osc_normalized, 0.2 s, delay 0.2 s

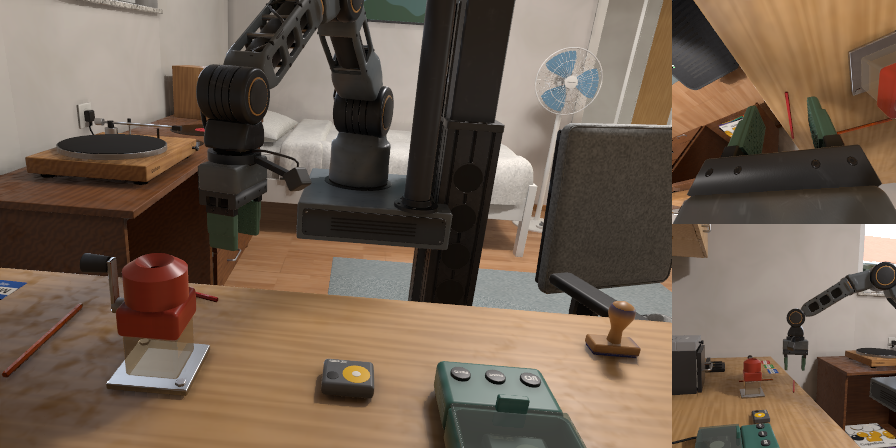R 230 499 117, -1 0 -100, 25 97 0, 54. Camera 72 1139 371, 3 -94 -34, -100 -5 6

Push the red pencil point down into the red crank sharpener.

[0.099, -0.020, -0.084, 0.006, -0.009, -0.023, -0.15]
